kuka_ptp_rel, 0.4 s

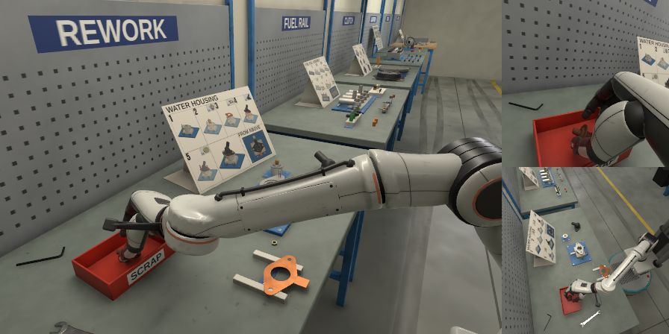R joints -25 32 76 -81 49 106, 868 225 944, 55 14 -82, 65 -68 32, 22, tips 21 36 177, 22 98 178, 9 62 104, -14 57 91, -30 55 84. Torso joints 327. Base. Camera 349 588 1396, 44 -79 -43, -88 -48 0

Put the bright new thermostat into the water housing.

PTP_REL {A1 -0.19, A2 -5.90, A3 1.04, A4 3.48, A5 2.92, A6 -5.95}
GRIP(22.4)
SET_ring({ring_x 0.0, ring_y 0.1, ring_z 1.0})
SET_little({little_x -0.3, little_y -0.1, little_z 1.1})
